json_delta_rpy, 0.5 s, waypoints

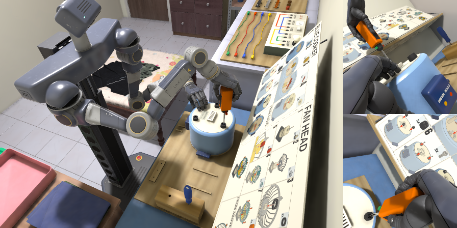R 588 116 348, 5 -5 -100, 86 50 2, 36, tips 16 19 124, 21 70 126, 4 70 125, -12 70 121, -27 66 109. L 429 196 148, 52 -51 -69, -49 49 -72, 84, tips 15 3 124, 21 -96 125, 4 -96 125, -12 -97 122, -27 -96 107. Base. Camera 758 -603 1003, -37 60 -71, 90 42 -10

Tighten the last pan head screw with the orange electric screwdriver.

{"right": {"position": {"x": 1.1, "y": -0.5, "z": -6.2}, "rotation": {"roll": -0.2, "pitch": 0.2, "yaw": -0.1}, "grip": 0.21, "thumb": {"thumb_x": 6.2, "thumb_y": 32.2, "thumb_z": -10.1}, "index": {"index_x": -0.7, "index_y": -12.7, "index_z": -3.2}, "middle": {"middle_x": 1.2, "middle_y": -9.8, "middle_z": -3.9}, "ring": {"ring_x": -0.6, "ring_y": -3.7, "ring_z": -1.5}, "little": {"little_x": 0.1, "little_y": -0.1, "little_z": 0.0}}, "left": {"position": {"x": 0.8, "y": 0.4, "z": -5.5}, "rotation": {"roll": 0.6, "pitch": 1.0, "yaw": 0.0}, "grip": 0.72, "thumb": {"thumb_x": -0.1, "thumb_y": 0.8, "thumb_z": -0.5}, "index": {"index_x": 0.5, "index_y": 8.2, "index_z": 1.2}, "middle": {"middle_x": 0.0, "middle_y": 6.1, "middle_z": 0.9}, "ring": {"ring_x": 0.1, "ring_y": 0.0, "ring_z": 0.0}, "little": {"little_x": -1.0, "little_y": -1.5, "little_z": -0.8}}, "base": {"forward": -0.1, "left": -0.1, "turn_left": 0.0}}
